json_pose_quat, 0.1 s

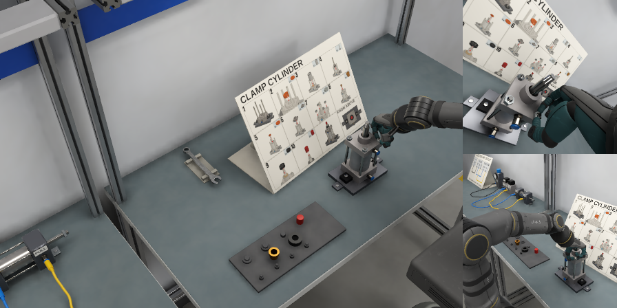R 429 52 137, 0 1 -100, 95 -31 0, 3, tips 14 27 91, 15 50 93, 6 37 62. Base. Camera -191 990 1220, 56 -40 -72, -61 -79 -3
{"arm": {"position": [0.429, 0.052, 0.137], "rotation": [0.003, -0.808, -0.589, 0.000], "gripper": 0.003, "thumb": [0.014, 0.027, 0.091], "index": [0.015, 0.050, 0.093], "middle": [0.006, 0.037, 0.062]}, "base": [0.000, 0.000, 0.000]}

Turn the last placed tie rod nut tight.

{"arm": {"position": [0.428, 0.052, 0.137], "gripper": 0.000, "thumb": [0.017, 0.045, 0.080], "index": [0.019, 0.032, 0.079], "middle": [0.006, 0.037, 0.059]}}
